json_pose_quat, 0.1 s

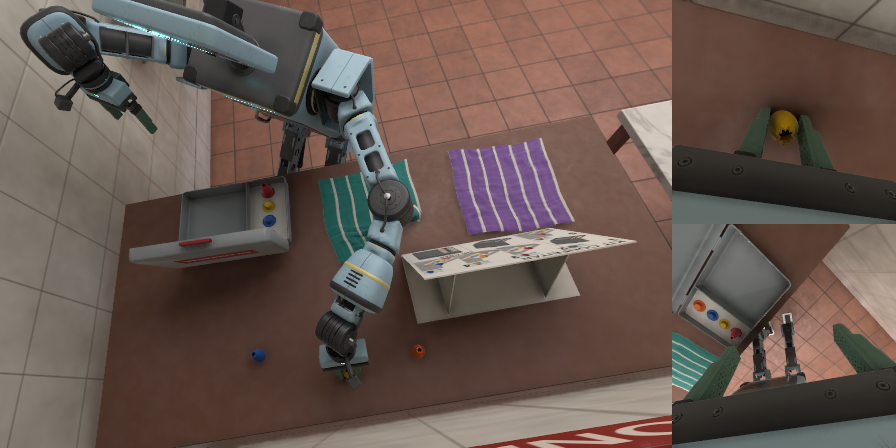R 402 -158 1178, 0 0 -100, 0 -100 0, 110. L 668 541 817, 28 20 -94, 58 -82 0, 33. Base. Camera 681 638 1816, -33 -29 -90, -46 88 -11
{"right": {"position": [0.402, -0.158, 1.178], "rotation": [0.000, -1.000, 0.000, 0.000], "gripper": 0.110}, "left": {"position": [0.668, 0.541, 0.817], "rotation": [0.053, -0.938, -0.299, -0.167], "gripper": 0.033}, "base": [0.000, 0.000, 0.000]}

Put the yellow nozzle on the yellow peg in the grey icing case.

{"left": {"position": [0.667, 0.540, 0.832], "gripper": 0.030}}
